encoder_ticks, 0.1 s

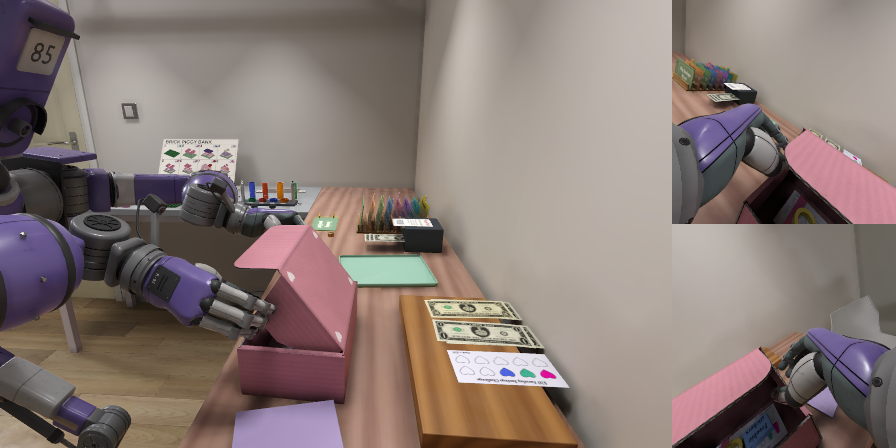R joints 134 46 -98 125 23 -84 157, 623 -106 922, 69 46 -55, 61 -79 10, 27, tips 16 26 125, 21 71 125, 5 66 125, -12 63 121. L joints 120 44 -82 119 19 -85 146, 653 110 922, 71 -44 -55, -59 -80 -12, 1, tips 16 -38 124, 21 -56 126, 4 -51 125, -12 -48 120. Torso joints 243. Base. Camera 773 -531 1170, -9 95 -29, 100 10 0
3570,2570,931,3473,2315,1097,3830,27,16,26,125,21,71,125,5,66,125,-12,63,121,3412,2547,1109,3399,2259,1086,3708,1,16,-38,124,21,-56,126,4,-51,125,-12,-48,120,243,0,0,2048

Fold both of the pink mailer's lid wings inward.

3612,2631,925,3519,2353,1120,3793,59,15,8,125,20,88,125,5,84,126,-12,82,122,3414,2547,1109,3396,2271,1094,3698,0,11,-50,120,21,-46,122,4,-47,123,-12,-48,120,241,0,0,2048
